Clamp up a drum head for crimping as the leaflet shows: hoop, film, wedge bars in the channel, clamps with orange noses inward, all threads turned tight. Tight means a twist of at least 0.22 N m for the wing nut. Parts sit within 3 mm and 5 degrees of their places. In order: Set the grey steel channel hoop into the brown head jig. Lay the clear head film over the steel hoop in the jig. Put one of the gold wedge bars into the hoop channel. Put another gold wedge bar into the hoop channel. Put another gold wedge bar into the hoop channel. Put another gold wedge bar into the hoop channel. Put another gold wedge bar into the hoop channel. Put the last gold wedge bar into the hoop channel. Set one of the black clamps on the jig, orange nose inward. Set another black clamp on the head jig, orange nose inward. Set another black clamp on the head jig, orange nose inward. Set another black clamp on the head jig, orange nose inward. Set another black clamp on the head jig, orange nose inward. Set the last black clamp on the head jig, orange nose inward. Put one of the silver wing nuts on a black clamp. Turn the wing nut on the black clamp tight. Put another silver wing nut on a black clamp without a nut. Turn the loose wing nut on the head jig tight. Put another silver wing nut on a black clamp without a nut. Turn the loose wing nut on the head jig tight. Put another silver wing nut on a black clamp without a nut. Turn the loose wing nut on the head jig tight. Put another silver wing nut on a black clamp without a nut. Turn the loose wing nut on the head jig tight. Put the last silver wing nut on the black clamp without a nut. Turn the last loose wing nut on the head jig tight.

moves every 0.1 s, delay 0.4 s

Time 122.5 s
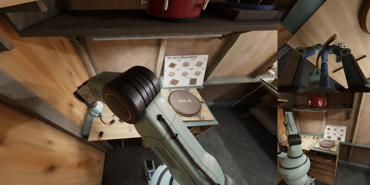C550 R437649327495600505587502549003t500488647i506506644m493506644e501542284 E495550

R558500527500454497500
R558499527500454496500
R557499527500455496500
R557500527500455497500
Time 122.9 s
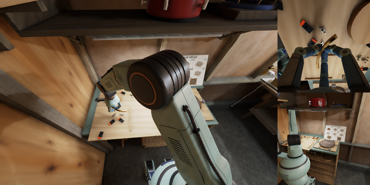C550 R463648339497600504536497593003t500488647i506506644m493506644e514534288 E495550

R558500528499454497500
R557500528499455496500
R557500528499455496500
R557500527499455497500
